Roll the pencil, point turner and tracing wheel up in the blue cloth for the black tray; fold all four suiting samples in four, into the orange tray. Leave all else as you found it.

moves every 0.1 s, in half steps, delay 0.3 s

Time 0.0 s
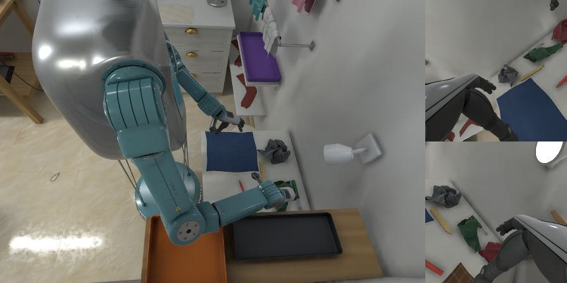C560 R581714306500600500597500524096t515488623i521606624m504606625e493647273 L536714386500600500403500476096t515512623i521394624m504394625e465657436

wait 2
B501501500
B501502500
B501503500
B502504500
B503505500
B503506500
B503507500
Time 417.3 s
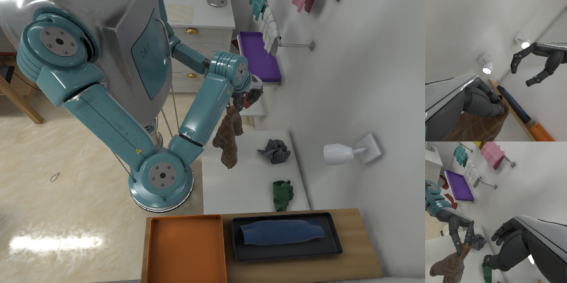C560 R537637364500600500583500555034t515522624i521572626m504571625e481619295 L530660373482505402402507518000t514460625i520449626m505450625e456651463

R497474469500516500500
R497466458500522500500
R497464458500524500500
R499474472500516500500
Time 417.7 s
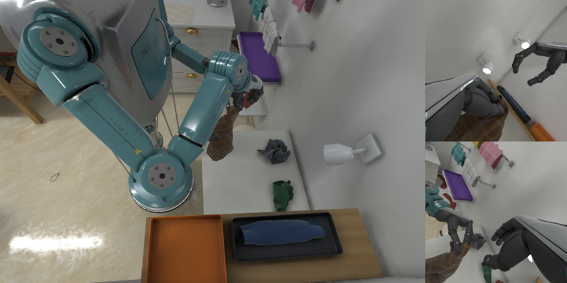C560 R536635361500600500586500550034t515522624i521572626m504571625e481618293 L530660373482505402402507518000t514460625i520449626m505450625e456651463

R500490489
hold
hold
R500500500
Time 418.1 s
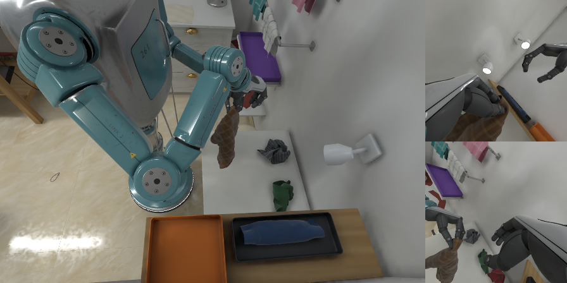C560 R536630355500600500592500540034t515522624i521572626m504571625e480616290 L530660373482505402402507518000t514460625i520449626m505450625e456651463

hold
hold
hold
hold
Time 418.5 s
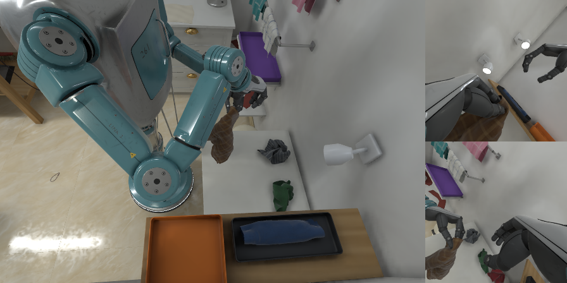C560 R536630355500600500591500540034t515522624i521572626m504571625e480616290 L530660373482505402402507518000t514460625i520449626m505450625e456651463

hold
hold
hold
hold
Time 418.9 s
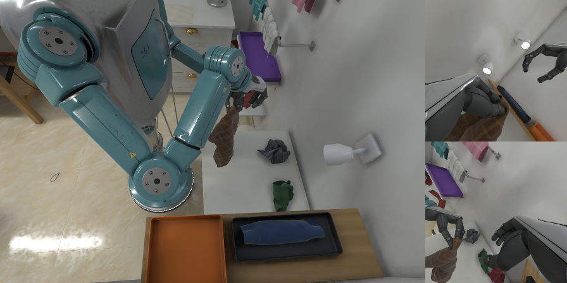C560 R536630355500600500591500540034t515522624i521572626m504571625e480616290 L530660373482505402402507518000t514460625i520449626m505450625e456651463

hold
hold
hold
hold
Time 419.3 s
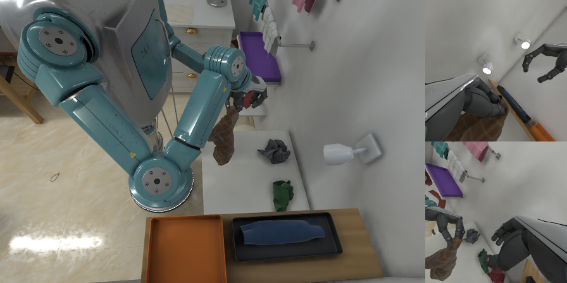C560 R536630355500600500591500540034t515522624i521572626m504571625e480616290 L530660373482505402402507518000t514460625i520449626m505450625e456651463

hold
hold
hold
hold
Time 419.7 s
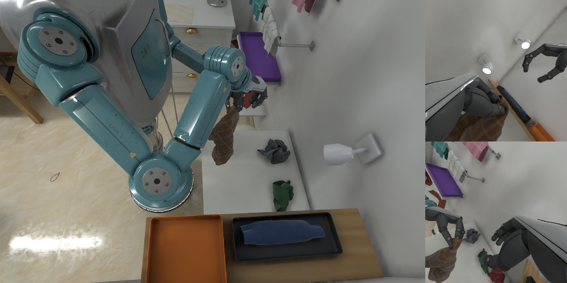C560 R536630355500600500591500540034t515522624i521572626m504571625e480616290 L530660373482505402402507518000t514460625i520449626m505450625e456651463

hold
hold
hold
hold
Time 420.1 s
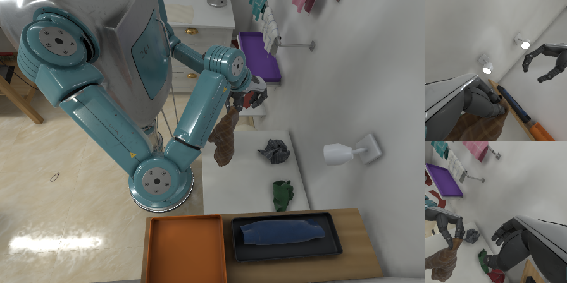C560 R536630355500600500591500540034t515522624i521572626m504571625e480616290 L530660373482505402402507518000t514460625i520449626m505450625e456651463

hold
hold
hold
hold
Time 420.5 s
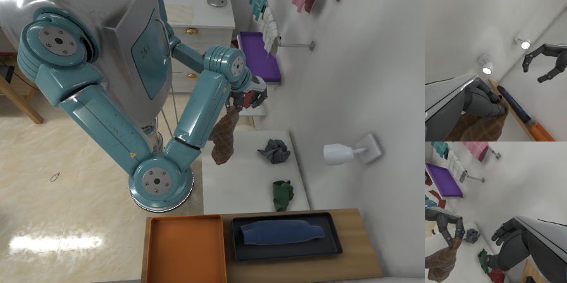C560 R536630355500600500591500540034t515522624i521572626m504571625e480616290 L530660373482505402402507518000t514460625i520449626m505450625e456651463

hold
hold
hold
hold
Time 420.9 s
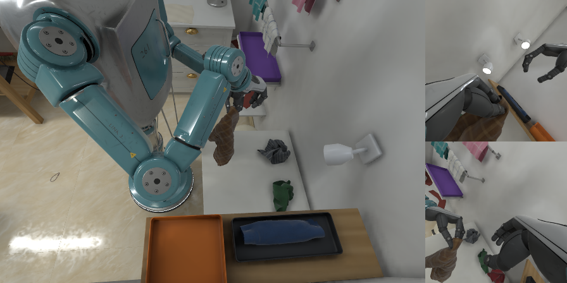C560 R536630355500600500591500540034t515522624i521572626m504571625e480616290 L530660373482505402402507518000t514460625i520449626m505450625e456651463

hold
hold
hold
hold
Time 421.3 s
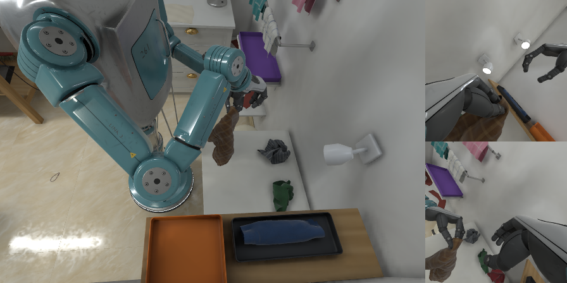C560 R536630355500600500591500540034t515522624i521572626m504571625e480616290 L530660373482505402402507518000t514460625i520449626m505450625e456651463

hold
hold
hold
hold
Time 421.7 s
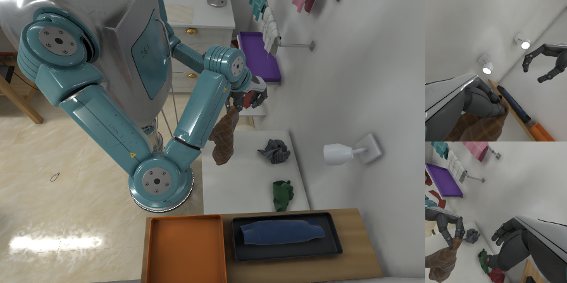C560 R536630355500600500591500540034t515522624i521572626m504571625e480616290 L530660373482505402402507518000t514460625i520449626m505450625e456651463

hold
R504506498509506500500 L505486517513498499500
R507512497520514500500 L510472533527496497500e542474591
R507516497527516501500 L511462541530496493500e545466596
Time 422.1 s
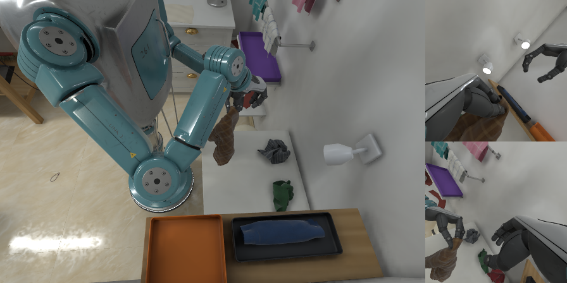C560 R536630355500600500591500540034t515522624i521572626m504571625e480616290 L530660373482505402402507518000t514460625i520449626m505450625e456651463

R505516498527514501500 L511458541528494494500e524474564
R507516495526514499500 L512460538528494494500
R506516493526516499500 L515464539528492494500
R507516495526516499500 L515464539531492495500i500515494
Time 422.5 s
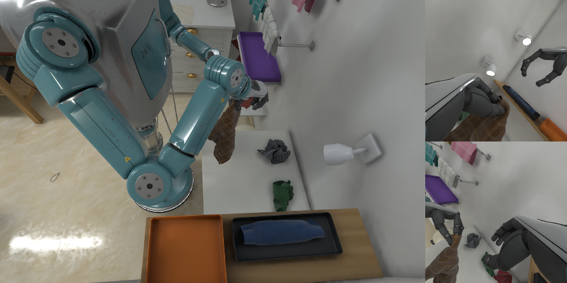C560 R537633355500599517595495531034t515522624i521572626m504571625e474621289 L532654380486525404402507516000t514460625i520449626m505450625e463645480

R507518497526516499500 L514464542531494495500
R507518497524516500500 L513464540530494493500
R505518498526514499500 L514464537530494493500
R505526502529510500500 L517464528528494494500
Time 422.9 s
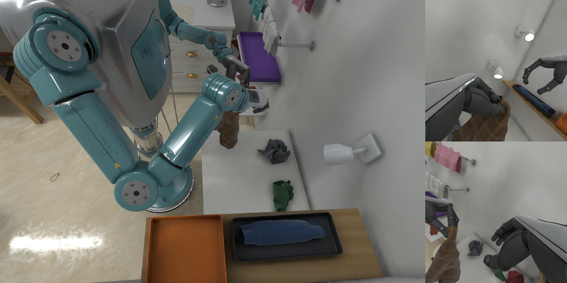C560 R539636355503594535598490518034t515522624i521572626m504571625e467626288 L535647389492546411401508513000t515460625i523450626m505450625e461645481

R507538506531506502500 L520464520526494491500
R510542507534506503500 L522464514526496491500
R507542506534506503500 L522464514526496491500
R507542506534506503500 L522462516526496491500
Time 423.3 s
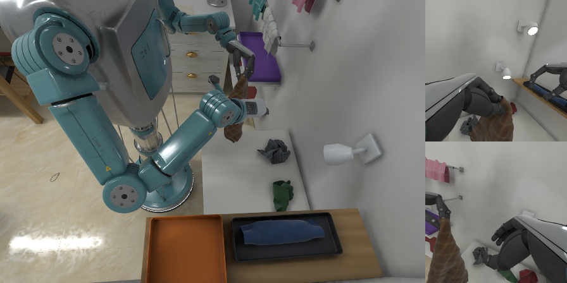C560 R540641356506584553599488508034t515522624i521572626m504571625e459632288 L539640396499563423401511510000t515459625i524450626m505451625e467644481

R508542508534506503500 L520462515526496491500
R508542508534506503500 L520464515526496491500
R506544508533506501500 L520464515525494491500
R506544508533506501500 L522464514525494491500
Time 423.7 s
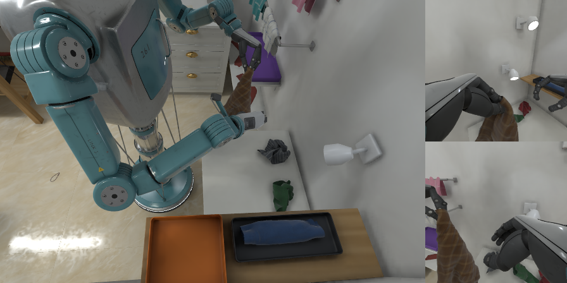C560 R542649358507569572599489501034t515522624i521572626m504571625e451637291 L544633400506577436402516509000t515459625i524450626m505451625e478641480

R506544508534506503500 L521464513526496491500
R508544508534506503500 L521464513526496491500
R508546508534506503500 L522466514526496491500
R508544508534506503500 L522466514526496491500
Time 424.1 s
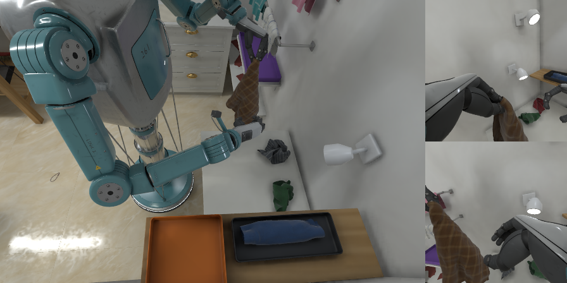C560 R544659361510546588599492494034t515522624i521572626m504571625e447640295 L549625404515588454403521509000t515459625i524450626m505451625e489636478

R506540508531504502500 L519468513525496491500
R503524507520504500500 L510478509515498495500
hold
R500500500500500500500
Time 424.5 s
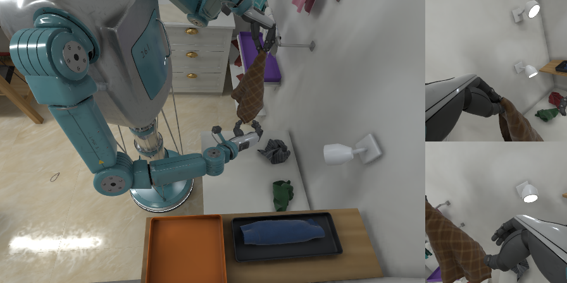C560 R545666362512527596599495489034t515522624i521572626m504571625e446646305 L553619407521593470404525510000t515459625i524450626m505451625e500629476

hold
hold
hold
hold
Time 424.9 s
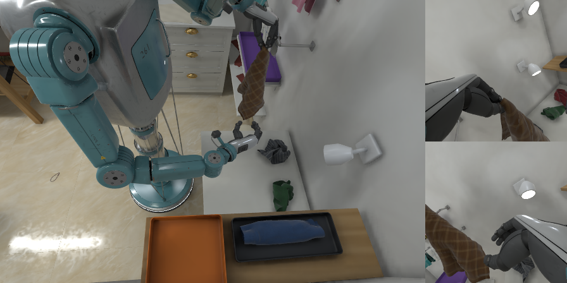C560 R545667363513524596599496488034t515522624i521572626m504571625e446646307 L554618408522594472404525511000t515459625i524450626m505451625e501628475

hold
hold
hold
hold
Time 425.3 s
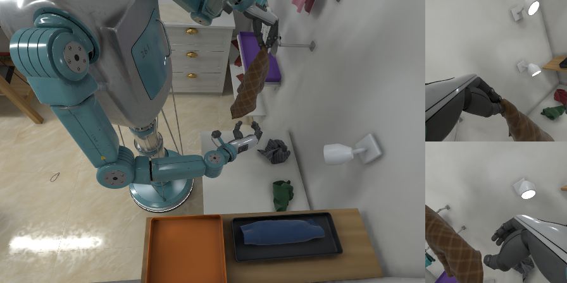C560 R545667363513524596599496488034t515522624i521572626m504571625e446646307 L554618408522594472404525511000t515459625i524450626m505451625e501628475

hold
hold
hold
hold
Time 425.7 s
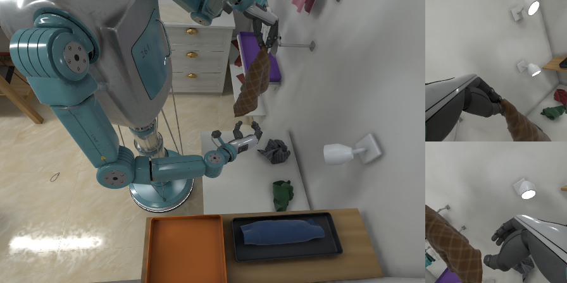C560 R545667363513524596599495488034t515522624i521572626m504571625e446646307 L554618408522594472404525511000t515459625i524450626m505451625e501628475

hold
hold
hold
hold
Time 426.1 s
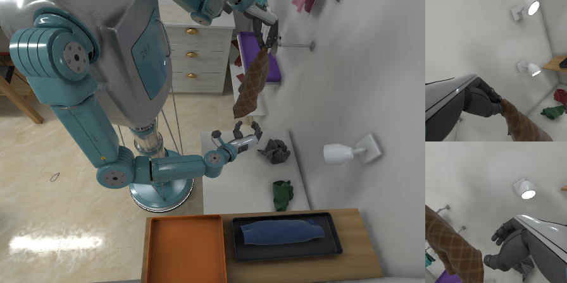C560 R545667363513524596599495488034t515522624i521572626m504571625e446646307 L554618408522594472404525511000t515459625i524450626m505451625e501628475

hold
hold
hold
hold
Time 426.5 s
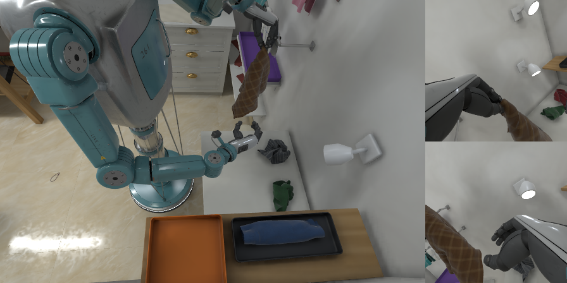C560 R545667363513524596599495488034t515522624i521572626m504571625e446646307 L554618408522594472404525511000t515459625i524450626m505451625e501628475

hold
hold
hold
hold
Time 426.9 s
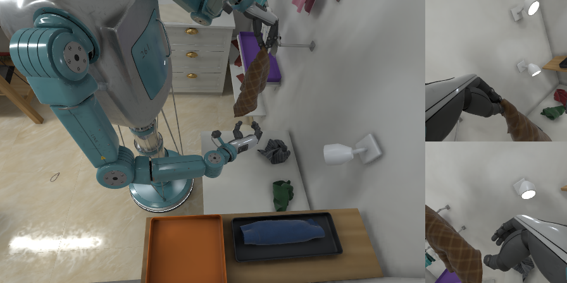C560 R545667363513524596599495488034t515522624i521572626m504571625e446646307 L554618408522594472404525511000t515459625i524450626m505451625e501628475

hold
hold
hold
hold
